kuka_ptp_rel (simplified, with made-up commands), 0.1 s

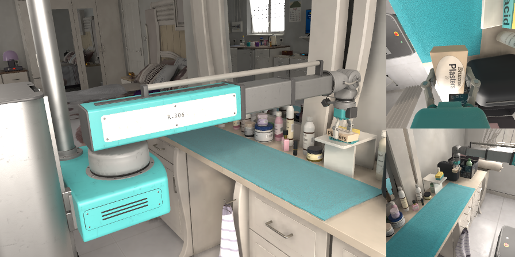R joints 2 163 146 0 -90 -84, 838 -29 229, -1 0 -100, 99 -14 -1, 49. Torso joints 694. Camera -170 -754 625, 47 83 -29, 86 -51 -6

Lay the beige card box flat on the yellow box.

PTP_REL {A1 -0.89, A2 9.3, A3 9.3, A4 -0.19, A5 0.13, A6 -1.47}
GRIP(45.7)
